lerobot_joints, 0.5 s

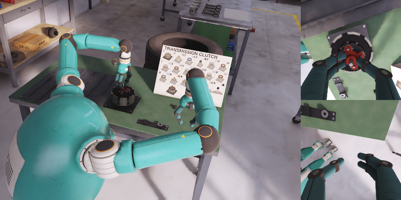R joints 119 54 -68 93 104 -101 100, 501 -92 171, 1 1 -100, 85 -53 0, 32, tips 0 -25 145, 12 24 146, -12 24 147. L joints 91 104 -57 119 -72 92 65, 398 373 117, -1 1 -100, 90 44 -1, 23, tips 0 22 145, 12 -19 147, -12 -19 147. Torso joints 414. Base. Camera -150 -833 945, 43 70 -57, 88 -47 8
{"right_j1.pos": 119.0, "right_j2.pos": 53.5, "right_j3.pos": -67.9, "right_j4.pos": 93.2, "right_j5.pos": 104.2, "right_j6.pos": -100.7, "right_j7.pos": 100.3, "right_grip.pos": 25, "right_thumb_x.pos": 0.0, "right_thumb_y.pos": -24.9, "right_thumb_z.pos": 145.2, "right_index_x.pos": 11.5, "right_index_y.pos": 23.9, "right_index_z.pos": 146.5, "right_middle_x.pos": -11.5, "right_middle_y.pos": 23.9, "right_middle_z.pos": 146.8, "left_j1.pos": 90.6, "left_j2.pos": 104.5, "left_j3.pos": -56.6, "left_j4.pos": 118.7, "left_j5.pos": -72.3, "left_j6.pos": 92.2, "left_j7.pos": 65.3, "left_grip.pos": 19, "left_thumb_x.pos": 0.0, "left_thumb_y.pos": 21.9, "left_thumb_z.pos": 145.2, "left_index_x.pos": 11.5, "left_index_y.pos": -18.7, "left_index_z.pos": 146.7, "left_middle_x.pos": -11.5, "left_middle_y.pos": -18.7, "left_middle_z.pos": 147.1, "t1.pos": 414.0, "forward.pos": 0.0, "left.pos": 0.0, "turn_left.pos": 0.0}

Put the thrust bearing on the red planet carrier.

{"right_j1.pos": 117.2, "right_j2.pos": 59.7, "right_j3.pos": -66.4, "right_j4.pos": 99.7, "right_j5.pos": 105.4, "right_j6.pos": -100.8, "right_j7.pos": 100.8, "right_grip.pos": 25, "right_thumb_x.pos": 0.0, "right_thumb_y.pos": -25.6, "right_thumb_z.pos": 145.3, "right_index_x.pos": 11.5, "right_index_y.pos": 24.1, "right_index_z.pos": 146.4, "right_middle_x.pos": -11.5, "right_middle_y.pos": 23.4, "right_middle_z.pos": 146.8, "left_j1.pos": 93.5, "left_j2.pos": 102.5, "left_j3.pos": -54.0, "left_j4.pos": 116.9, "left_j5.pos": -70.4, "left_j6.pos": 97.4, "left_j7.pos": 65.4, "left_grip.pos": 20, "left_thumb_x.pos": 0.0, "left_thumb_y.pos": 21.7, "left_thumb_z.pos": 145.2, "left_index_x.pos": 11.5, "left_index_y.pos": -20.5, "left_index_z.pos": 146.7, "left_middle_x.pos": -11.5, "left_middle_y.pos": -20.6, "left_middle_z.pos": 147.1, "t1.pos": 414.1, "forward.pos": 0.0, "left.pos": 0.0, "turn_left.pos": 0.0}
